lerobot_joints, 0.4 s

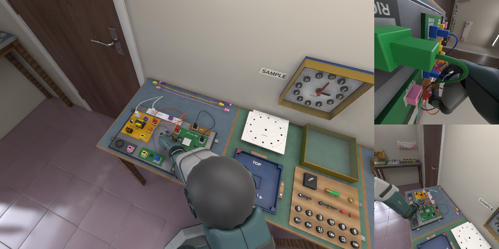R joints -100 51 112 -51 -64, -22 628 33, 43 73 -54, -82 56 10, 3, tips 17 34 106, 19 58 108, 7 45 63. Torso joints 640. Base. Head 77 58. Camera -45 240 743, 11 51 -85, 98 -22 0
{"j1.pos": -99.6, "j2.pos": 50.8, "j3.pos": 112.1, "j4.pos": -51.0, "j5.pos": -64.3, "grip.pos": 3, "thumb_x.pos": 16.5, "thumb_y.pos": 33.8, "thumb_z.pos": 106.2, "index_x.pos": 19.5, "index_y.pos": 58.2, "index_z.pos": 108.1, "middle_x.pos": 6.6, "middle_y.pos": 44.8, "middle_z.pos": 63.0, "t1.pos": 639.7, "forward.pos": 0.0, "left.pos": 0.0, "turn_left.pos": 0.0, "pan.pos": 77.3, "tilt.pos": 58.4}

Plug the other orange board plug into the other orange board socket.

{"j1.pos": -99.5, "j2.pos": 50.9, "j3.pos": 112.1, "j4.pos": -50.7, "j5.pos": -64.2, "grip.pos": 0, "thumb_x.pos": 20.5, "thumb_y.pos": 58.8, "thumb_z.pos": 90.1, "index_x.pos": 23.4, "index_y.pos": 34.1, "index_z.pos": 90.3, "middle_x.pos": 6.6, "middle_y.pos": 44.8, "middle_z.pos": 63.5, "t1.pos": 639.5, "forward.pos": 0.2, "left.pos": 0.0, "turn_left.pos": 0.0, "pan.pos": 77.2, "tilt.pos": 58.4}
